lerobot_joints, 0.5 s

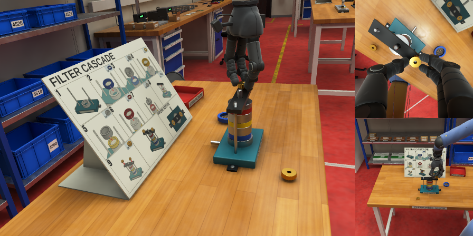R joints 132 19 -141 105 -47 29 -107, 772 -132 1013, 0 0 -100, 11 -99 0, 24, tips 0 -23 177, 15 23 178, -15 24 179. Torso joints 657. Base. Camera 1040 574 1254, -11 -90 -41, -98 16 -9
{"j1.pos": 131.6, "j2.pos": 18.8, "j3.pos": -141.3, "j4.pos": 105.2, "j5.pos": -46.7, "j6.pos": 28.7, "j7.pos": -106.6, "grip.pos": 16, "thumb_x.pos": 0.0, "thumb_y.pos": -22.9, "thumb_z.pos": 176.6, "index_x.pos": 15.2, "index_y.pos": 22.8, "index_z.pos": 178.2, "middle_x.pos": -15.2, "middle_y.pos": 24.0, "middle_z.pos": 178.5, "t1.pos": 657.4, "forward.pos": 0.0, "left.pos": 0.0, "turn_left.pos": 0.0}

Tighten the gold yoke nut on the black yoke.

{"j1.pos": 126.6, "j2.pos": 23.2, "j3.pos": -132.5, "j4.pos": 104.1, "j5.pos": -56.9, "j6.pos": 25.9, "j7.pos": -53.6, "grip.pos": 4, "thumb_x.pos": 0.0, "thumb_y.pos": -12.9, "thumb_z.pos": 172.6, "index_x.pos": 15.2, "index_y.pos": 15.8, "index_z.pos": 175.2, "middle_x.pos": -15.2, "middle_y.pos": 15.0, "middle_z.pos": 175.5, "t1.pos": 657.3, "forward.pos": 0.1, "left.pos": 0.0, "turn_left.pos": 0.0}
